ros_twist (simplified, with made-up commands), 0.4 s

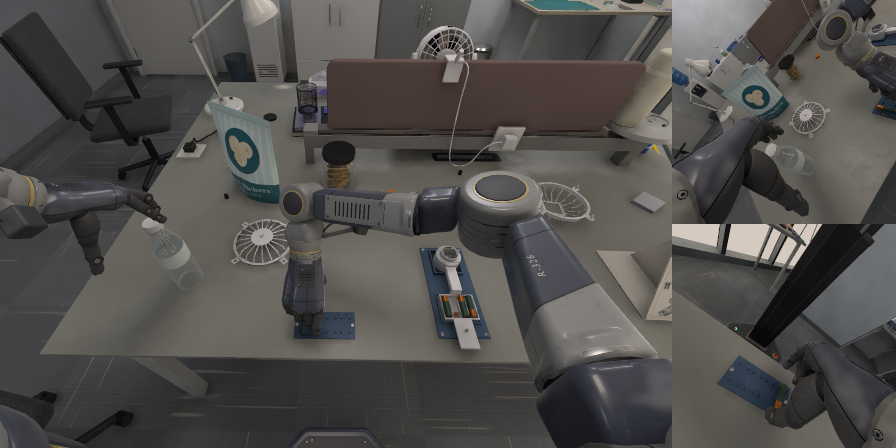R 372 42 60, 0 -1 -100, -100 1 0, 42, tips 15 7 124, 15 86 125, 6 44 74, -10 40 66, -21 39 60. L 407 340 254, 0 0 -100, -91 42 0, 96, tips 15 12 123, 21 -106 124, 4 -106 125, -13 -107 122, -28 -104 102. Base. Head 0 48. Camera 112 3 625, 67 0 -75, 0 -100 0

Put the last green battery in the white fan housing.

right_twist: {linear: {x: -0.004, y: 0.053, z: -0.011}, angular: {x: 0.00, y: 0.00, z: 0.00}}
right_gripper: {position: 0.043}
right_thumb: {thumb_x: 0.000, thumb_y: 0.000, thumb_z: 0.000}
right_index: {index_x: 0.000, index_y: 0.000, index_z: 0.000}
right_middle: {middle_x: 0.000, middle_y: 0.000, middle_z: 0.000}
right_ring: {ring_x: 0.000, ring_y: 0.000, ring_z: 0.000}
right_little: {little_x: 0.000, little_y: 0.000, little_z: 0.000}
left_twist: {linear: {x: 0.000, y: -0.001, z: 0.000}, angular: {x: 0.00, y: 0.00, z: 0.00}}
left_gripper: {position: 0.096}
left_thumb: {thumb_x: 0.000, thumb_y: 0.000, thumb_z: 0.000}
left_index: {index_x: 0.000, index_y: 0.000, index_z: 0.000}
left_middle: {middle_x: 0.000, middle_y: 0.000, middle_z: 0.000}
left_ring: {ring_x: 0.000, ring_y: 0.000, ring_z: 0.000}
left_little: {little_x: 0.000, little_y: 0.000, little_z: 0.000}
cmd_vel: {linear: {x: 0.000, y: 0.000}, angular: {z: 0.000}}
head: {pan: 0.00, tilt: 0.00}
